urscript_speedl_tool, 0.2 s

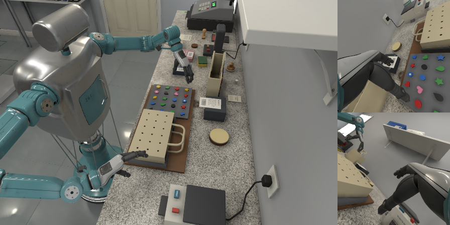R -124 705 413, 69 63 35, 55 -77 32, 96, tips 15 -12 123, 21 106 124, 4 106 125. L 68 684 936, 0 100 0, -65 0 76, 96, tips 15 13 123, 21 -106 124, 4 -106 125. Base. Camera 859, 0 72 70, 100 0 0

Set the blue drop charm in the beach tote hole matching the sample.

speedl(in_tool([0.000, 0.000, 0.000, 0.00, 0.00, 0.00]), a=5) # right
rq_move(0) # right
set_thumb([0.000, 0.000, 0.000]) # right
set_index([0.000, 0.000, 0.000]) # right
set_middle([0.000, 0.000, 0.000]) # right
speedl(in_tool([0.000, 0.000, 0.000, 0.00, 0.00, 0.00]), a=5) # left
rq_move(0) # left
set_thumb([0.000, 0.000, 0.000]) # left
set_index([0.000, 0.000, 0.000]) # left
set_middle([0.000, 0.000, 0.000]) # left
set_base([-0.117, -0.179, 0.32])
